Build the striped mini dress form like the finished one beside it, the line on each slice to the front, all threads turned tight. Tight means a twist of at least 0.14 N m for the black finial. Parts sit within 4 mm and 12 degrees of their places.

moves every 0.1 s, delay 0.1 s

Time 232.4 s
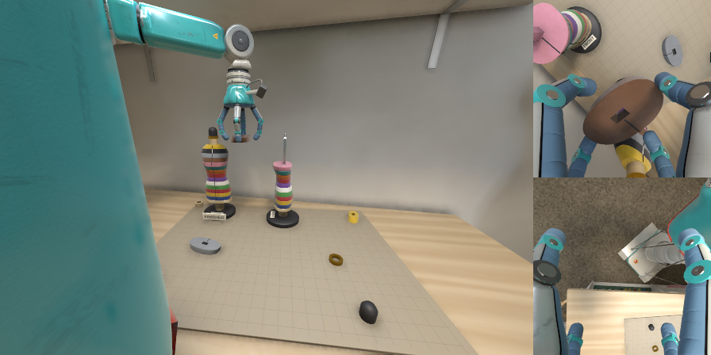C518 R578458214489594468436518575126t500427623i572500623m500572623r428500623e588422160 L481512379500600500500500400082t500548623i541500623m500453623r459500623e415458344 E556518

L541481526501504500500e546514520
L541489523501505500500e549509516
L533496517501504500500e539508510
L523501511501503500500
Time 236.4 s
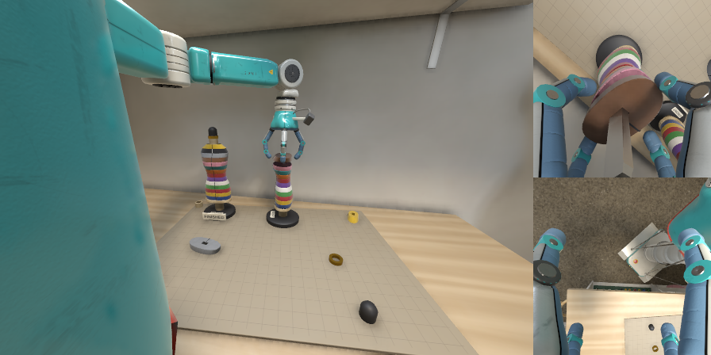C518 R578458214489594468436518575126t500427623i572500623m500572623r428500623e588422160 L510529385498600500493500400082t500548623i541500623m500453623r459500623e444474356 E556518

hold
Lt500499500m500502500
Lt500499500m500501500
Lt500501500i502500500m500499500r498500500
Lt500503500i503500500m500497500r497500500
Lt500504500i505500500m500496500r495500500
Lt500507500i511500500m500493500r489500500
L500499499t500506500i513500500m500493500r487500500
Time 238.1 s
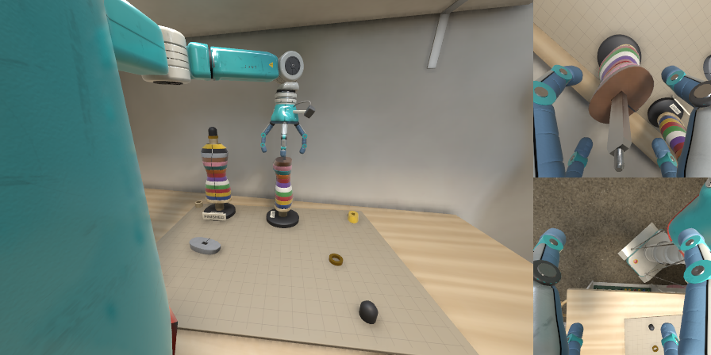C518 R578458214489594468436518575126t500427623i572500623m500572623r428500623e588422160 L510522385498600500493500400098t500556623i556500623m500445624r444500623e444473355 E556518

L497451497500501500500
L490461493500502500500
L479478487500504500500
L467497480500506500500
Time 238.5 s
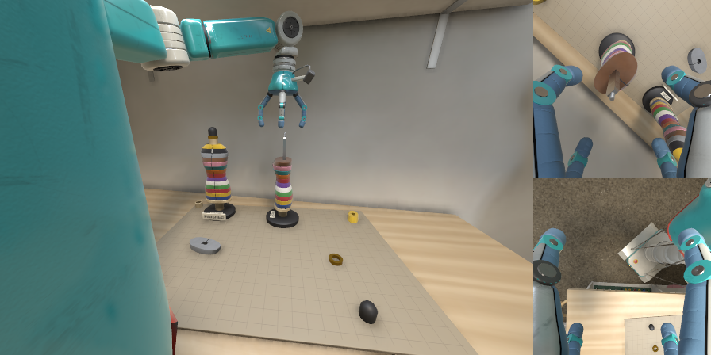C518 R578458214489594468436518575126t500427623i572500623m500572623r428500623e587422160 L505504382498600501489500401098t500556623i556500623m500445624r444500623e441465354 E556518

L460513475500506499500
L459526475499505499500
L462536476499504500500
L465542478499503500500
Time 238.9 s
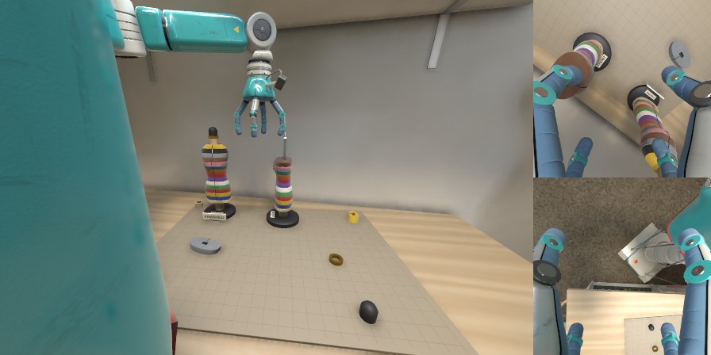C518 R578458214489594468436518575126t500427623i572500623m500572623r428500623e588422160 L490512373499600501482501402098t500556623i556500623m500445624r444500623e425462350 E556518

L467544480499503500500
L469545481500504500500
L470546481500504499500
L470546481499504499500
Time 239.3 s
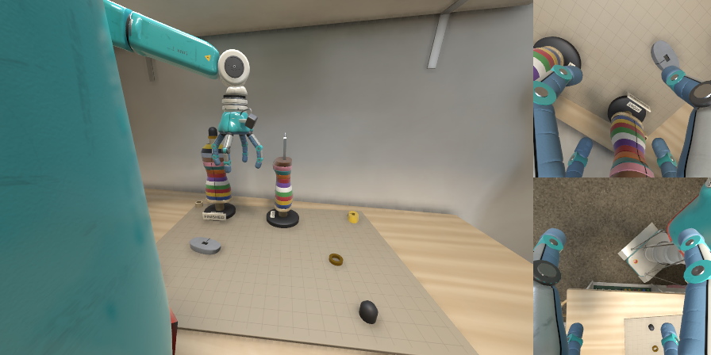C518 R578458214489594468436518575126t500427623i572500623m500572623r428500623e588422160 L476533364499600501476500403098t500556623i556500623m500445624r444500623e413458342 E556518

L471546482500503499500
L471547482500503500500
L472546482500504500500
L474543483500504499500
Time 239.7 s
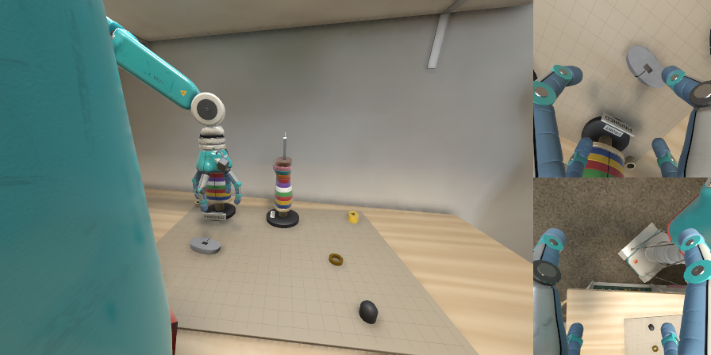C518 R578458214489594468436518575126t500427623i572500623m500572623r428500623e588422160 L464554356499600500471500404098t500556623i556500623m500445624r444500623e409456339 E556518

L477537485500503499500
L482529489500502500500
L489518493500501500500
L495507497
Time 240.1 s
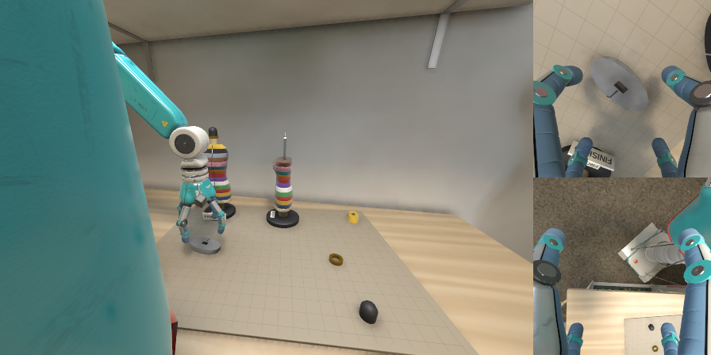C518 R578458214489594468436518575126t500427623i572500623m500572623r428500623e588422160 L455569350500600500467500406098t500556623i556500623m500445624r444500623e409460341 E556518

hold
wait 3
L500499500
L501499501
hold
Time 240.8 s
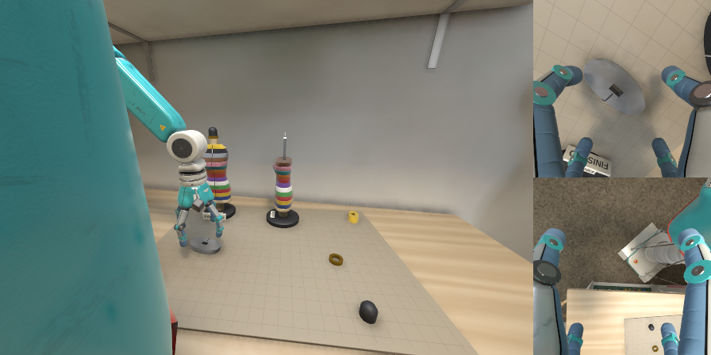C518 R578458214489594468436518575126t500427623i572500623m500572623r428500623e588422160 L454571350500600500467500406098t500556623i556500623m500445624r444500623e409461341 E556518

L500499500
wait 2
L503499498
L507499497
hold
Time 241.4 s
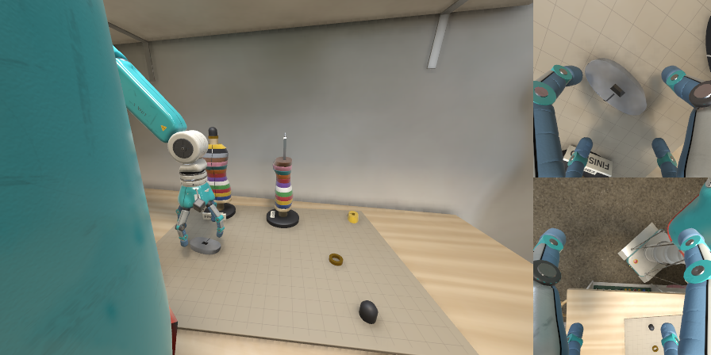C518 R578458214489594468436518575126t500427623i572500623m500572623r428500623e588422160 L455571350500600500467500406098t500556623i556500623m500445624r444500623e409462341 E556518

L501499499
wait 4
L499499499
hold
hold
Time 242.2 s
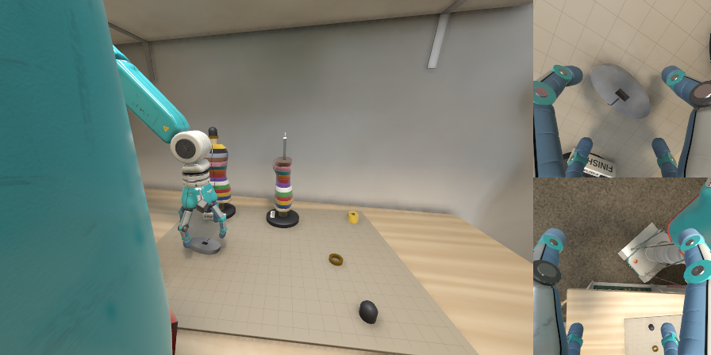C518 R578458214489594468436518575126t500427623i572500623m500572623r428500623e588422160 L456571349500600500467500406098t500556623i556500623m500445624r444500623e409462342 E556518

hold
L500510499
L500521499
L499523499
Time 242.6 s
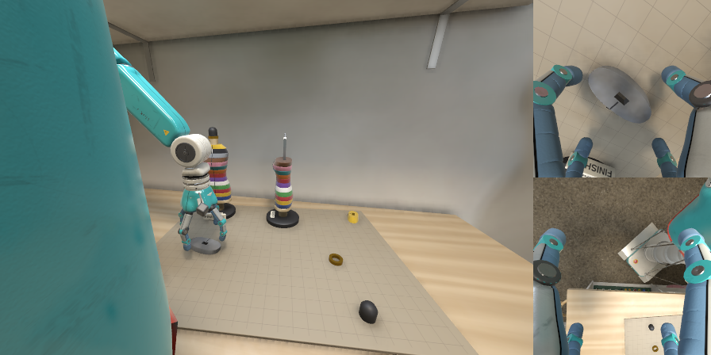C518 R578458214489594468436518575126t500427623i572500623m500572623r428500623e588422161 L456574349500600500467500406098t500556623i556500623m500445624r444500623e410464343 E556518

L499518500e508513507
L500510499e507507505
L501502500500500500500e503503502
Le499501500
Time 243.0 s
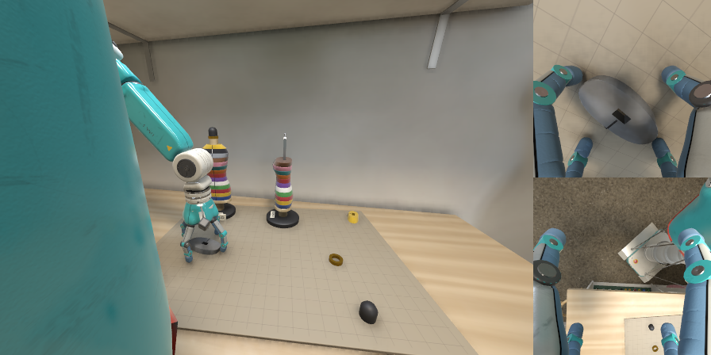C518 R578458214489594468436518575126t500427623i572500623m500572623r428500623e588422160 L456581349500600500467500406098t500556623i556500623m500445624r444500623e412470345 E556518

hold
hold
Lt500493500i495500501m500503500r504500500
Li494500501
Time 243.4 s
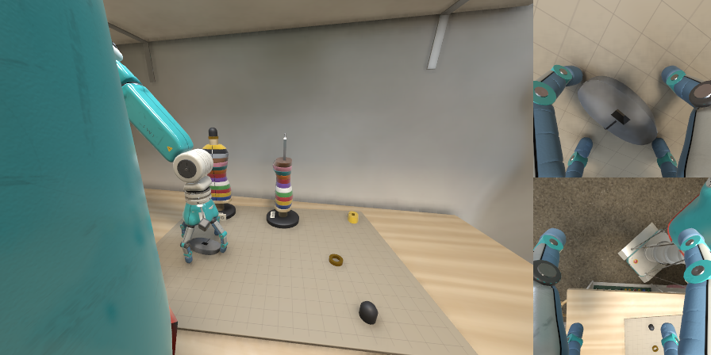C518 R578459214489594468436518575126t500427623i572500623m500572623r428500623e588422160 L456581349500600500467500406098t500556623i556500623m500445624r444500623e412470345 E556518

Lm500504500r505500500
Lt500499500i497500500m500504500r504500500
hold
Lt500503500i498500500m500501500
Lt500498500i492500500m500506500r508500500
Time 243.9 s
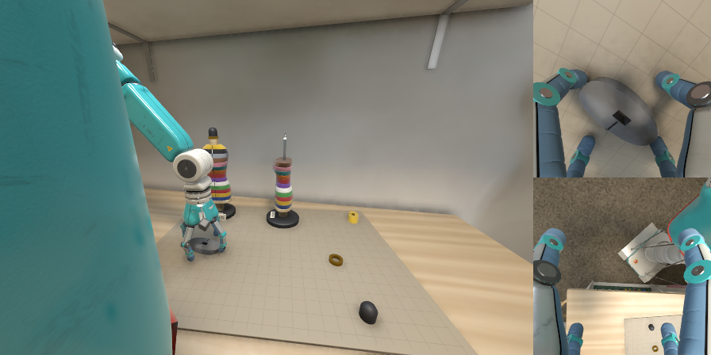C518 R578459214489594468436518575126t500427623i572500623m500572623r428500623e588422160 L456581349500600500467500406087t500550623i551500624m500450624r449500623e412470345 E556518

Lt500494499i487500499m500512499r514500499
Lt500492500i485500499m500513499r515500499
Lt500495500i486500499m500508499
L500497500t500504500i500500499m500492500r501500500
